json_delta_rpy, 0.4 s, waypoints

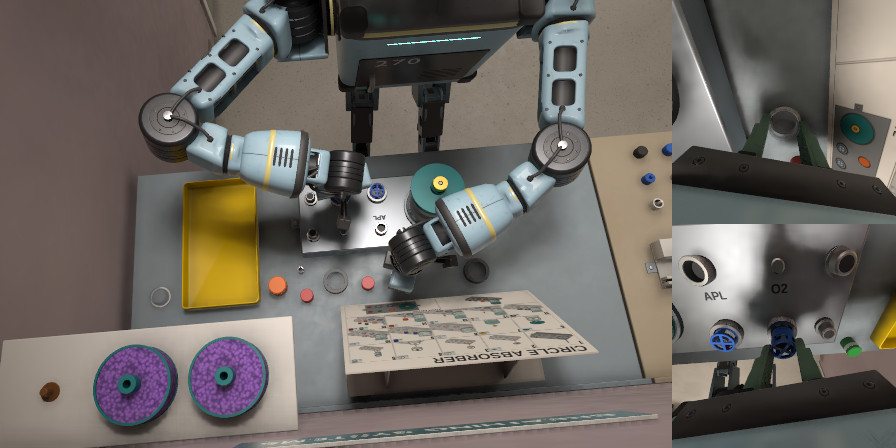R 319 -191 94, -25 -4 -97, 18 -98 0, 31. L 505 -67 17, -1 1 -100, 94 -34 -1, 37. Base. Camera 736 -205 1133, -31 0 -95, 7 100 -2

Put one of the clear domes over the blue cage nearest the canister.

{"right": {"position": {"x": 0.4, "y": -0.6, "z": -5.6}, "grip": 0.21}, "left": {"position": {"x": 0.0, "y": -0.1, "z": -0.6}, "rotation": {"roll": 0.0, "pitch": -0.1, "yaw": 0.0}, "grip": 0.26}, "base": {"forward": -0.2, "left": 0.0, "turn_left": 0.0}}
